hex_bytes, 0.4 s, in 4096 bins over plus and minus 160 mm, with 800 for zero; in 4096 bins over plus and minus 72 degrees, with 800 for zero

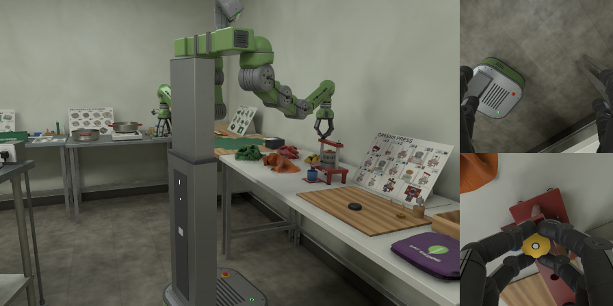R 517 297 1828, -1 100 0, 100 1 -7, 0, tips 20 -7 144, 18 8 144, -18 8 145, -18 -9 145. L -393 329 2039, 0 100 0, 36 0 93, 126, tips 18 74 147, 18 -74 147, -18 -74 147, -18 74 147. Base. Camera 530, 0 22 98, 100 -1 0

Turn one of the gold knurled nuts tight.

7FE8028057FC7F74A7CF47FE77682480089182D8008A2830800754832800800800800800800000800800800800800800800800800800800800800800800
